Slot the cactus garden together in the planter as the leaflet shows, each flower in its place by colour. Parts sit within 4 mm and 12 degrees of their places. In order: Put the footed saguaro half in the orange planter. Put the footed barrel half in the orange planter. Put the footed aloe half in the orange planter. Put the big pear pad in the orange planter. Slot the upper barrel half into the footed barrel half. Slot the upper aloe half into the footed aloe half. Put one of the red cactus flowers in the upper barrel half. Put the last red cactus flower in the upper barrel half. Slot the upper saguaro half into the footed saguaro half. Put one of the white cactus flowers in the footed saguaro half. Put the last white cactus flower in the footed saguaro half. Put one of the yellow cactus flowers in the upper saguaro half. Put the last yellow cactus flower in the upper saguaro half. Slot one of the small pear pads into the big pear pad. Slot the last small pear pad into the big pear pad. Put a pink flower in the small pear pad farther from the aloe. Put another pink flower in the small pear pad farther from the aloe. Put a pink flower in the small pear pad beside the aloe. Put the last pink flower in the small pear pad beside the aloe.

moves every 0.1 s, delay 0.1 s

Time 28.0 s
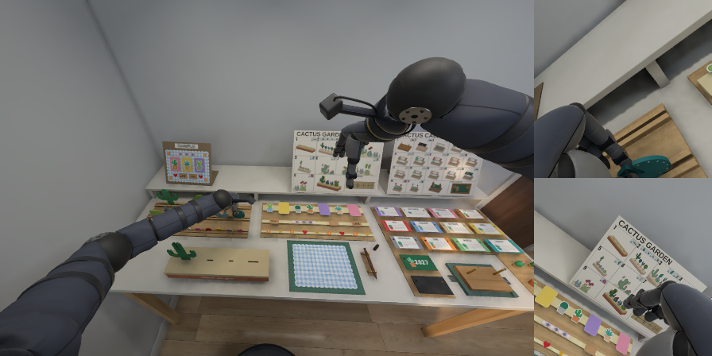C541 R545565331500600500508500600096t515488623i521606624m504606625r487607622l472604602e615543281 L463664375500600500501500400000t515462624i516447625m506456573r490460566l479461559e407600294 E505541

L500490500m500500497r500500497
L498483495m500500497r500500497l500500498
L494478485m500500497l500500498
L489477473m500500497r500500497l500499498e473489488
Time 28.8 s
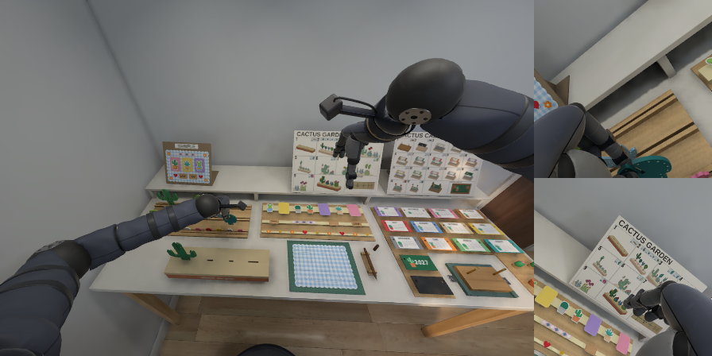C541 R545565331500600500508500600096t515488623i521606624m504606625r487607622l472604602e616543281 L456651357500600503502503400000t515461624i517447625m506456566r490460559l479459553e392594286 E505541

L482490452m500499499r500499498l500499499
L481493451501499500500
L481495451501499500500
L483498454501499500500
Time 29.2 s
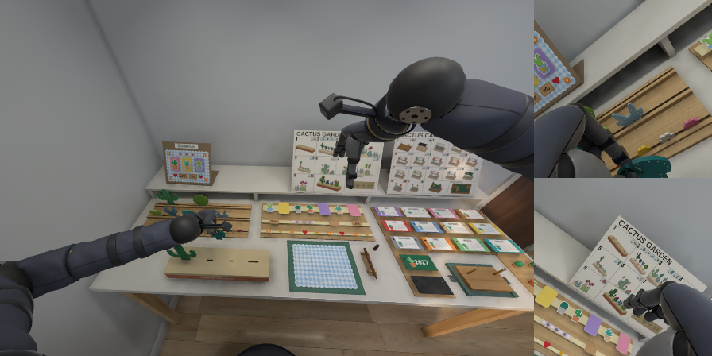C541 R545565331500600500508500600096t515488623i521606624m504606625r487607622l472604602e615543280 L448647336500600505504505400000t515461624i517447625m506455565r490458558l478459552e379590273 E505541

L485503461
L489508472500499500500
L495512486e495495493
L499511496
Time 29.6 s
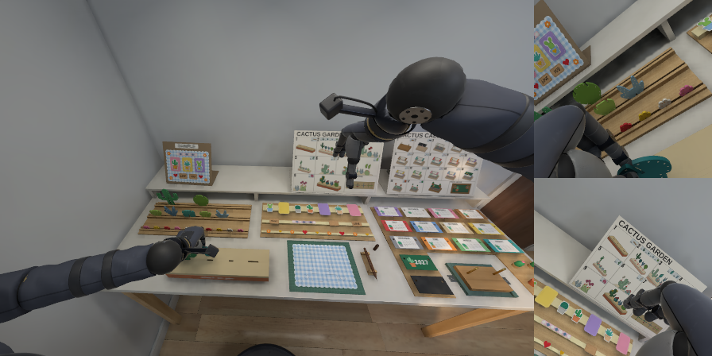C541 R545565331500600500508500600096t515488623i521606624m504606625r487607622l472604602e616543281 L442649322500600507505507400000t515461624i517447625m506455565r490458557l478458552e371585262 E505541

hold
L500502500
hold
hold
